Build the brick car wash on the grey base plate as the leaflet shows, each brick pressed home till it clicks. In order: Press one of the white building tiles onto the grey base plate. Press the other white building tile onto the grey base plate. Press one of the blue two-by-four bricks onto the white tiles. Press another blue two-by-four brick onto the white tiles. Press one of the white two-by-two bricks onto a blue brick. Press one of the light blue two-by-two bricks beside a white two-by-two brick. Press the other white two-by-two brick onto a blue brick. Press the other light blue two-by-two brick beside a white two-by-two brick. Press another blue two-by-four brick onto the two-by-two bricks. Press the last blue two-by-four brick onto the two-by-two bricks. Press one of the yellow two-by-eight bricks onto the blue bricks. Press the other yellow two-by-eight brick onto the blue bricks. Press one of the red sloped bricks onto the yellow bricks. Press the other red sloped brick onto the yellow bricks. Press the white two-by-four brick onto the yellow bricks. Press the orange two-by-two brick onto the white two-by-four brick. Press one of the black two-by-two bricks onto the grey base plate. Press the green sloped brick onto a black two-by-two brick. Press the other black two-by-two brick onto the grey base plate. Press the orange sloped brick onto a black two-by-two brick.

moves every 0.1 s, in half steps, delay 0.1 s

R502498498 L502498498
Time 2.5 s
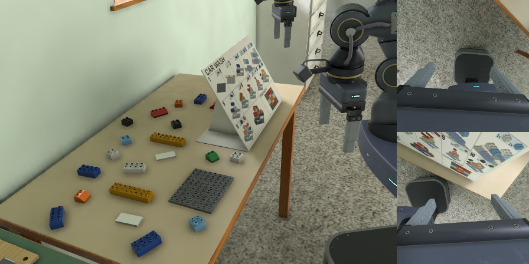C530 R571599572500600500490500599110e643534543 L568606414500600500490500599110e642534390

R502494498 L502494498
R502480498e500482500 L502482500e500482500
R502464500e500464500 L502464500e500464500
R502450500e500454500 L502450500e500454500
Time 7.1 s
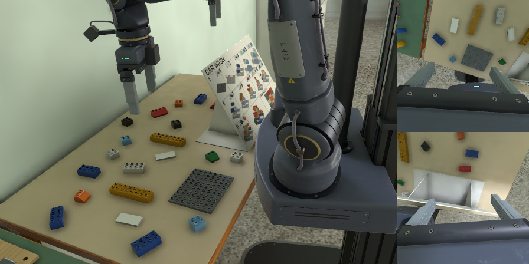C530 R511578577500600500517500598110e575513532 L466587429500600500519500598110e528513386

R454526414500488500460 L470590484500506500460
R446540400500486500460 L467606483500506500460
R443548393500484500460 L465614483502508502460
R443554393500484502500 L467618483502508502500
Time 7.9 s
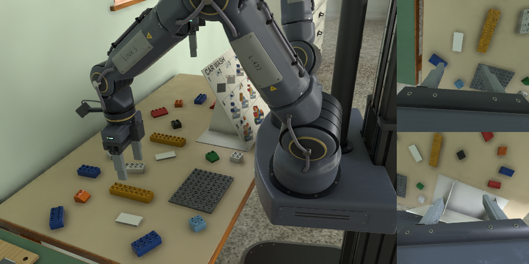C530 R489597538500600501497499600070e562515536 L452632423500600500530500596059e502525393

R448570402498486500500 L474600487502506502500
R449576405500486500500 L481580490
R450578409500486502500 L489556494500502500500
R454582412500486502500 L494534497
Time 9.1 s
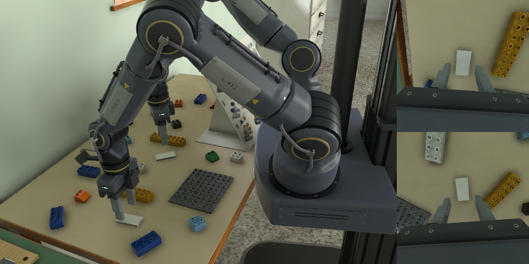C530 R464651493500600500475500597049e509540528 L446655421500600500533500594048e489536396

R502522502
R502508502500500502500
R502502500
hold
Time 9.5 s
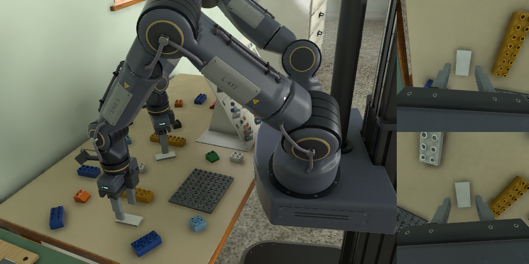C530 R463655493500600500475500597049e507542527 L446655421500600500533500594048e489536396

R502498500
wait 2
L502498498
R502496500
hold
L502498500
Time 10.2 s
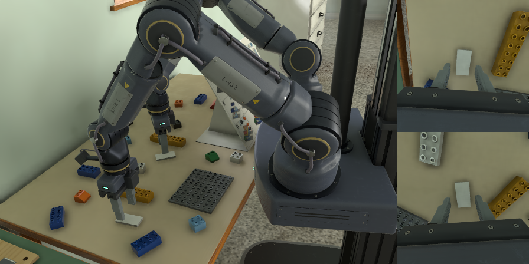C530 R463655493500600500475500597049e507541527 L446655420500600500533500594048e489536396

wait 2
L504516501
L504532501
L504536501
L502526500500500502500
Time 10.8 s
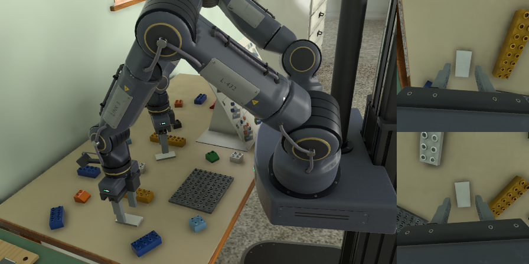C530 R463655493500600500475500597049e507541527 L446660420500600500533500594048e487538398

L502516500
L502508500500500500460
L500502500500500500460
L502500500500500500460
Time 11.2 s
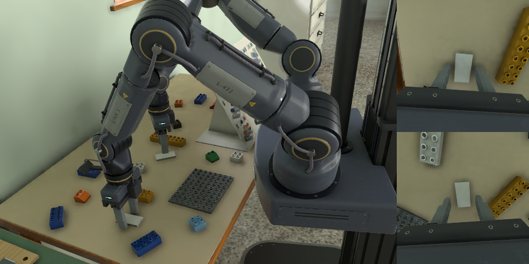C530 R463655493500600500475500597049e507541527 L446663420500600500533500594048e486540398

hold
hold
L502498500500500500465
hold
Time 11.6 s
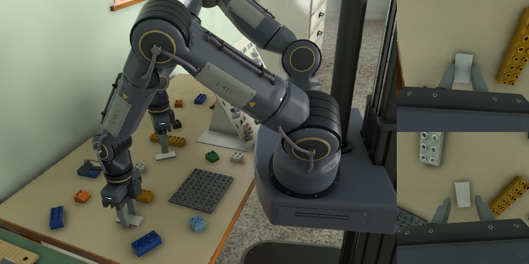C530 R463655493500600500475500597049e507541527 L446663421500600500533500594031e486540398

hold
L502496500500498500500
L511486504500490500500
L525474509500478500500
L542470516500460502500
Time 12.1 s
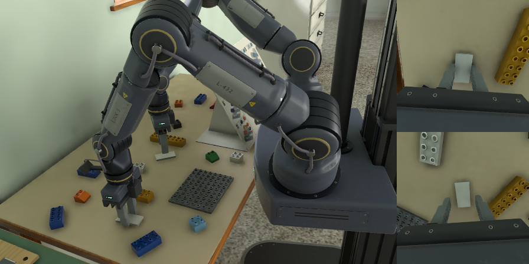C530 R463655493500600500475500597049e507541527 L448661421500600500528500596031e488537399

L557472523500444500500
L568476525500434500500
L572478526500430500500
L576482529500428500500
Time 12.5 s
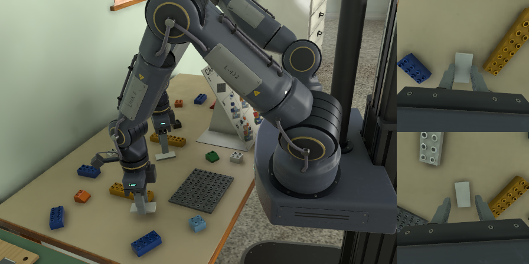C530 R463655493500600500475500597049e507541527 L460656426499600500487500599031e496529407

L574486529500428500500
L572492526500428500500
L574496527500428500500
L570500526500432500500
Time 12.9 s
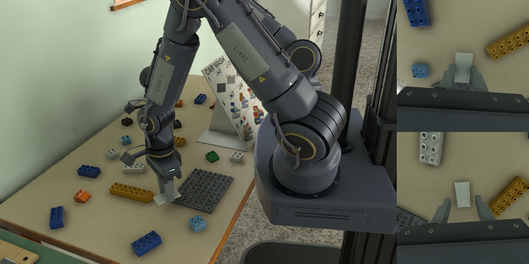C530 R463655493500600500475500597049e507541527 L475654432499600500439500579031e505523418

L563506524502438498500
L550514518502452498500
L533520510500468500500
L517518505500484500500
